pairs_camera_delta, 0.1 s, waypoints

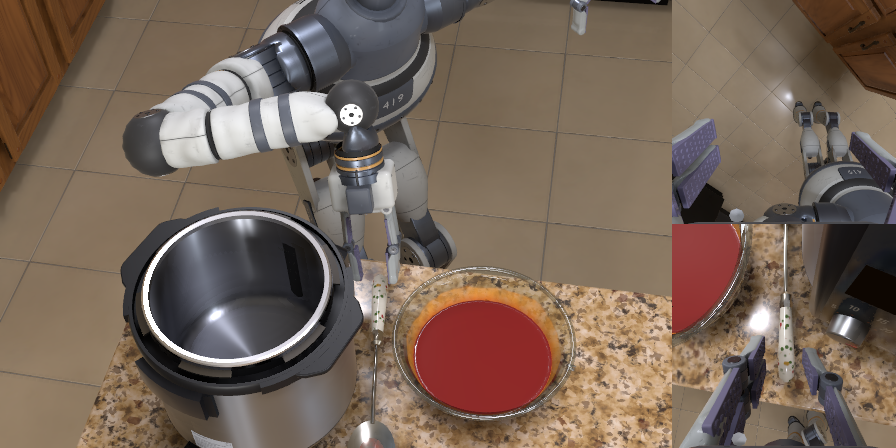R 53 57 1414, 14 90 42, -98 6 20, 37. L 402 -306 1496, 8 64 77, -84 46 -30, 120. Camera 1200, -8 -64 -77

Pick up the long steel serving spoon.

R: position x=+1 y=+10 z=+4 rotation rx=+0.4 ry=+1.1 rz=+0.4 | L: position x=+0 y=+0 z=+0
